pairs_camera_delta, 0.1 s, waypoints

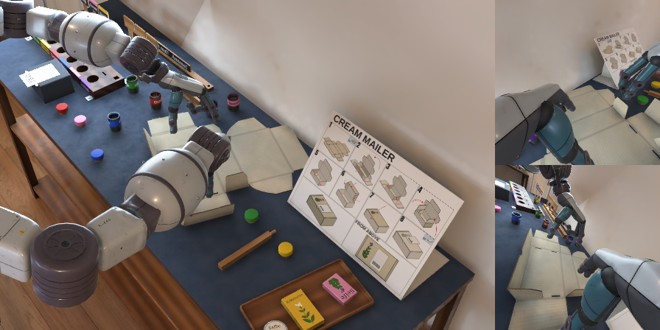R -87 17 1651, 1 65 76, 19 -75 64, 116, tips 21 -9 153, 30 127 154, 6 127 154. L -153 -124 1805, 14 89 43, -96 24 -17, 75, tips 21 7 153, 21 -121 154, 8 -55 94. Base. Camera 1324, 0 -70 -71

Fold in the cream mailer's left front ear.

R: position x=+0 y=-4 z=+9 rotation rx=+0.5 ry=+2.7 rz=+4.4 grip=-9 thumb thumb_x=+0 thumb_y=+5 thumb_z=+0 index index_x=+0 index_y=-5 index_z=+0 middle middle_x=+0 middle_y=-7 middle_z=+0 | L: position x=-18 y=+4 z=+6 rotation rx=+1.0 ry=-5.1 rz=-3.4 grip=-9 thumb thumb_x=+0 thumb_y=-7 thumb_z=+0 index index_x=+0 index_y=+7 index_z=+0 middle middle_x=+0 middle_y=+1 middle_z=+1 | base forward=+0 left=+0 turn_left=+0.0
